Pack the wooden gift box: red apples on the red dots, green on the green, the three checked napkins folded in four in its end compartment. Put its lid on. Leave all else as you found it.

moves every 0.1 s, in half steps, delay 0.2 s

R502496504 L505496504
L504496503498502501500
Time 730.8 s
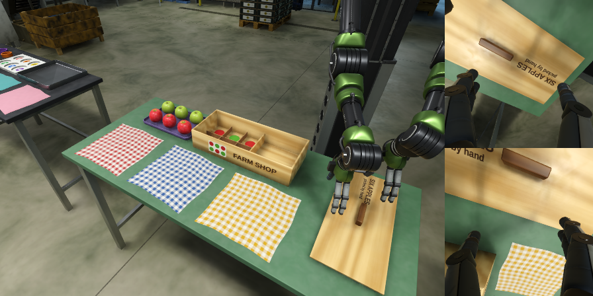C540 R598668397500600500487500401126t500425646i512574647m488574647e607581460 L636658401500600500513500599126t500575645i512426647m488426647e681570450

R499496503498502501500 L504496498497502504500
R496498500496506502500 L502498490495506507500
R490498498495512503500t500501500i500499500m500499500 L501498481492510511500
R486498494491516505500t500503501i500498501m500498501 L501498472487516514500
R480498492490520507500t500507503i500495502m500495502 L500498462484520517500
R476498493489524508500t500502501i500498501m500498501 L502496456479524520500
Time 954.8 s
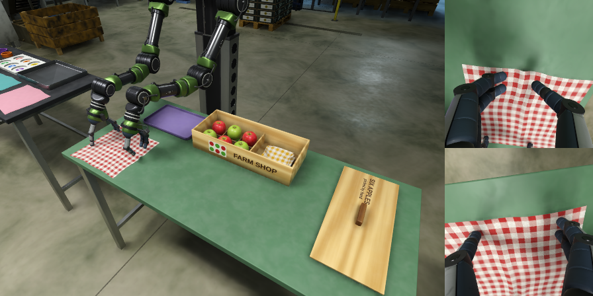C540 R361687501501600500554499584124t500428645i512569647m488569647e401635597 L411681468501600502451502413041t500530645i512472646m488472647e476633548

hold
Rt500503501
Rt500503501
hold
R501496502t500503501
R501492502t500504500i500498500m500498500
R501484502t500508503i500493502m500494502
R501478502t500515504i500487503m500488503
R500480500t500501499i500498499m500498499
R500486500t500500499i500500499m500500499
R500492500t500507500i500494500m500495500
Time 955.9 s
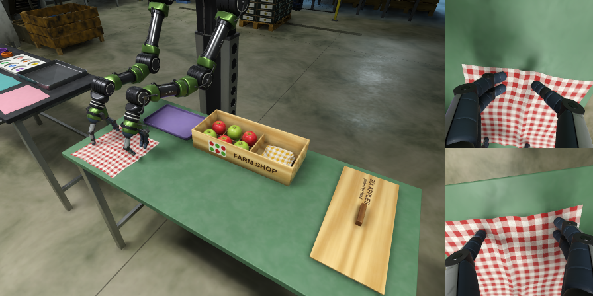C540 R361685501501600501554499584109t500437648i512563648m488563648e401635597 L411681468501600502451502413041t500530645i512472646m488472647e476633548

R500494500t500501498i500497499m500498499
R499496498i500497499m500498499
R499496498t500499498i500498499m500499499
R496496497t500503500i500497500m500497500
R496496497t500505500i500495500m500496500
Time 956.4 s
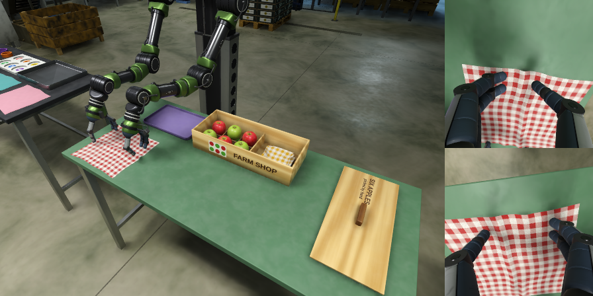C540 R361684501501600501554499584101t500440646i512558647m488559647e401635596 L411681468501600502451502413041t500530645i512472646m488472647e476633548

R495496496t500505500m500496500
R495498496t500504500i500495500m500496500
R495498496t500505500i500496500m500496500
R495498496t500505500i500495500m500496500
R494498494t500505500i500495500m500496500
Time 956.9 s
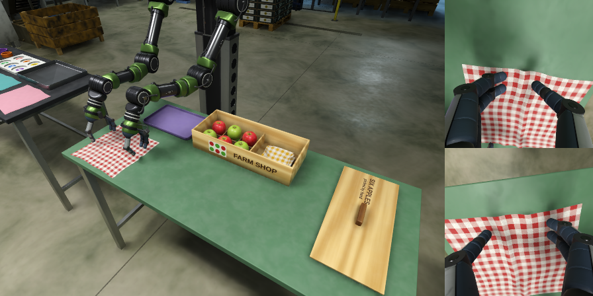C540 R360683500501600501554499584091t500445646i512552647m488554647e400634595 L411681468501600502451502413041t500530645i512472646m488472647e476633548

R494498494t500505500i500495500m500496500
R494498494502500499500t500505500i500495500m500495500 L501500502
R495500496t500505500i500495500m500492500 L500500500
R495500496t500505500i500495500m500495500 L497502499
R495500496t500505500i500495500m500495500 L495504498
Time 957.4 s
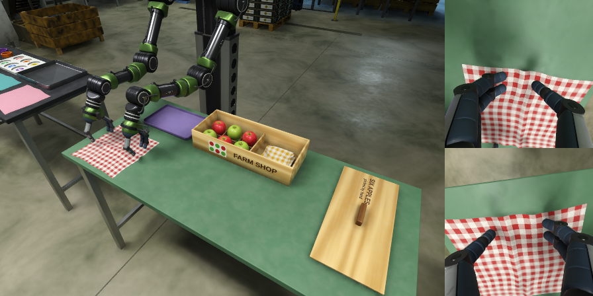C540 R358683498501600501554499584077t500453646i512545647m488548647e399632593 L411681468501600502451502413041t500530645i512472646m488472647e476633548

R495500496t500505500i500495500m500495500 L493506499
R495500496t500505500i500495500m500495500 L492508498t500499500i500501500m500501500
R495502496t500505500i500495500m500495500 L491508496i500501500m500501500
R497502495t500505500i500495500m500495500 L491508496i500500501m500500499
R497502495t500505500i500495500m500495500 L491508496i500499500m500499500
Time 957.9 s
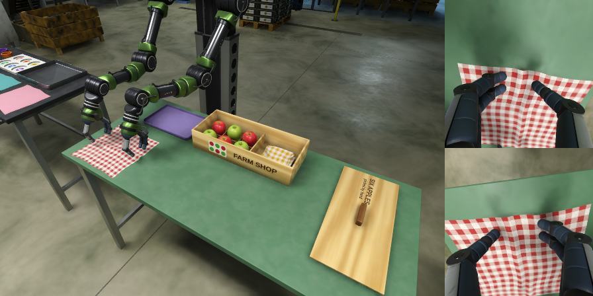C540 R357684496501600502554498584062t500460646i512538647m488540647e398630591 L410682468501600502451502413041t500530645i512472646m488472647e475632547

R498500496t500505500i500495500m500495500 L491508496m500499500
R497502499t500505500i500495500m500495500 L492506498
R497502499t500505500i500495500m500495500 L493506499
Rt500501500i500499500m500498500 L495504498
R501502502t500508498i500494499m500494499 L497504499
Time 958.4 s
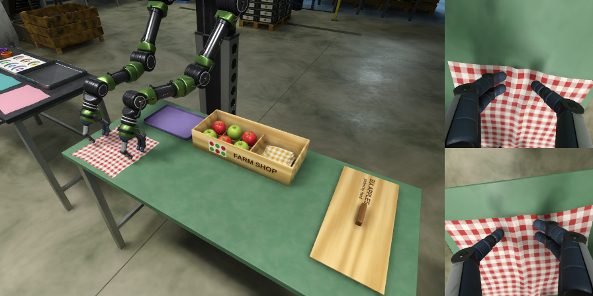C540 R356685495501600502554498584047t500468646i512531647m488533647e397629590 L408684466501600502451502413041t500529645i512471647m488472646e474630545

R501506502t500501500i500499500m500497500 L500504500i500501500
R501510502t500505499i500496499m500496499 L501508502
R501510502t500498501i500501500m500499500 L501508502
R501508502m500501500 L501508502
R501506502m500501500 L501506502
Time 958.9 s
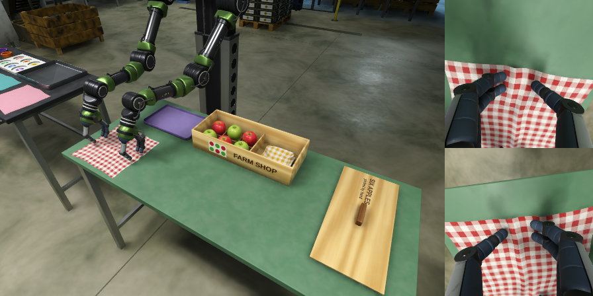C540 R356686495501600502554498584037t500473645i512527646m488528647e397629590 L407686466501600502451502413041t500529645i512472647m488472646e473629545

Rt500498500 L503504501
hold
Rt500499500
Rt500505499i500497499m500497499 Lt500495499i500504499m500504499
R502504504502500499500t500511497i500492498m500492498 Lt500497500i500503500m500503500
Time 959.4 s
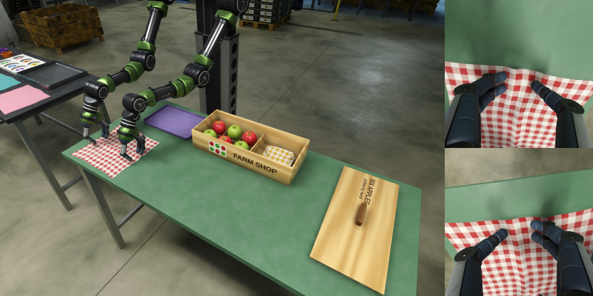C540 R356687495501600501554499584038t500472645i512527646m488528646e397629590 L407687466501600502451502413040t500529645i512472647m488472646e473629545

Rt500519494i500486496m500486496 Lt500496499i500504499m500504499
Rt500521492i500483495m500483495 Lt500487497i500510498m500510498
Rt500516494i500486496m500486496 L502502504502500499500t500478492i500517495m500517495
Rt500509498i500491499m500491499 Lt500479492i500517495m500517495
Rt500501502i500497501m500497501 Lt500485494i500514496m500514496
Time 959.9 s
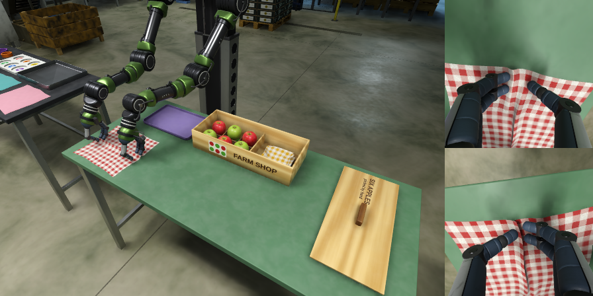C540 R356688495501600502554498584002t500493638i512512642m488513642e397629589 L407688466501600502451502413022t500519643i512480645m488480645e473629545

R501498502t500497504i500500502m500500502 Lt500496500i500506499m500506499
R501498502502500499500t500496504i500501502m500501502 Lt500501503i500502501m500501501
Rt500495504i500502502m500502502 Lt500504504i500500502m500499502
Lt500505504i500499502m500498502
Rt500497501 Lt500505503i500498502m500498502
